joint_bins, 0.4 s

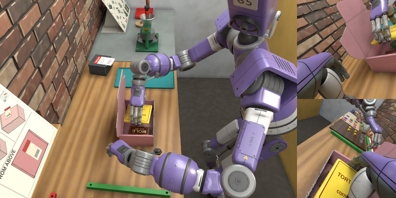R joints 61 18 -39 92 64 -81 -41, 479 6 880, 0 3 -100, 10 99 3, 96, tips 15 -20 119, 21 111 121, 5 111 123, -12 110 120. L joints 49 57 -32 92 93 -42 -41, 543 257 892, 22 -21 -95, -68 67 -31, 42, tips 15 -18 124, 21 -75 125, 4 -75 125, -12 -75 121. Torso joints 453. Base. Camera 395 828 1752, 4 -73 -69, -100 -4 -1

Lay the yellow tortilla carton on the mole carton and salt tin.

125 123 123 99 133 139 93 255 128 128 128 128 128 128 128 128 128 128 128 128 128 128 128 129 128 128 129 112 128 128 128 128 128 128 128 128 128 128 128 128 128 128 128 128
